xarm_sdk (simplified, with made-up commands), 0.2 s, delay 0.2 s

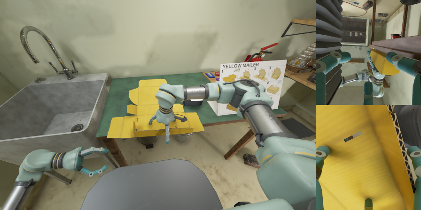R 450 -97 12, 5 0 -100, -52 85 -2, 142, tips 0 -82 147, 71 41 147, -70 41 146. L 343 199 -4, 6 -96 -28, 82 21 -53, 72, tips 0 44 146, 38 -22 146, -38 -22 146. Base. Head -9 43. Camera 102 -10 520, 72 -11 -69, -15 -99 0
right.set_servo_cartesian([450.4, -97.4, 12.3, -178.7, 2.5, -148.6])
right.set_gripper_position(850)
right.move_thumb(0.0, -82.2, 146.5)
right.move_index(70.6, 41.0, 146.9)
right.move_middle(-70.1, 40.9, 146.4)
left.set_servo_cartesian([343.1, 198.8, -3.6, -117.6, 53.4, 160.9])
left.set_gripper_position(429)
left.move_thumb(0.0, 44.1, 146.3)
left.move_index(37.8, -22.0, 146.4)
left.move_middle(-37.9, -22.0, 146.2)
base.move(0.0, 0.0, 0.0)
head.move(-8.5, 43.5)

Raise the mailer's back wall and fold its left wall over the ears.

right.set_servo_cartesian([446.5, -99.2, -2.3, -180.0, 0.1, -147.9])
right.set_gripper_position(793)
right.move_thumb(0.0, -79.4, 147.7)
right.move_index(69.0, 41.0, 147.7)
right.move_middle(-58.1, 42.9, 149.5)
left.set_servo_cartesian([386.6, 162.3, -4.3, -129.8, 64.0, 154.1])
left.set_gripper_position(469)
left.move_thumb(0.0, 47.6, 146.3)
left.move_index(41.3, -23.2, 146.4)
left.move_middle(-41.0, -23.4, 146.2)
